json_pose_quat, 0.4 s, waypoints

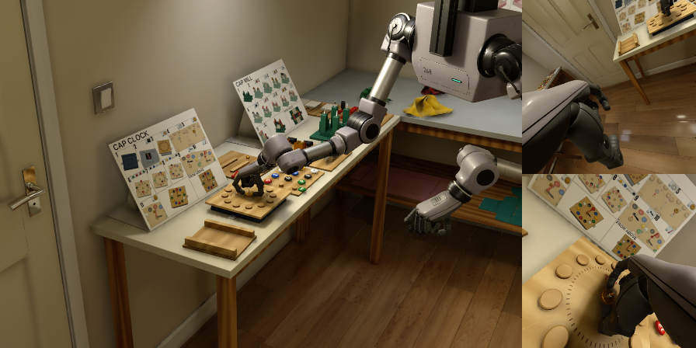R 568 -345 36, -1 0 -100, 45 -89 -1, 17, tips 15 24 108, 23 68 109, 5 44 67, -11 41 60, -27 39 54. L 420 330 174, 0 0 -100, -87 50 0, 28, tips 16 -17 109, 24 -76 110, 5 -43 74, -11 -40 65, -27 -38 59. Base. Camera 1546 1363 1037, -47 -78 -42, -86 51 0
{"right": {"position": [0.568, -0.345, 0.036], "rotation": [0.004, -0.973, -0.233, 0.006], "gripper": 0.017, "thumb": [0.015, 0.024, 0.108], "index": [0.023, 0.068, 0.109], "middle": [0.005, 0.044, 0.067], "ring": [-0.011, 0.041, 0.060], "little": [-0.027, 0.039, 0.054]}, "left": {"position": [0.420, 0.330, 0.174], "rotation": [0.001, -0.500, 0.866, 0.000], "gripper": 0.028, "thumb": [0.016, -0.017, 0.109], "index": [0.024, -0.076, 0.110], "middle": [0.005, -0.043, 0.074], "ring": [-0.011, -0.040, 0.065], "little": [-0.027, -0.038, 0.059]}, "base": [0.000, 0.000, 0.000]}

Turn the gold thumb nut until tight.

{"right": {"position": [0.571, -0.347, 0.037], "rotation": [0.000, -0.767, -0.642, 0.000], "thumb": [0.016, 0.025, 0.109], "index": [0.022, 0.069, 0.109], "middle": [0.005, 0.044, 0.074], "ring": [-0.011, 0.040, 0.066], "little": [-0.027, 0.037, 0.059]}, "left": {"position": [0.420, 0.330, 0.173], "thumb": [0.016, -0.018, 0.108], "ring": [-0.012, -0.040, 0.066]}}
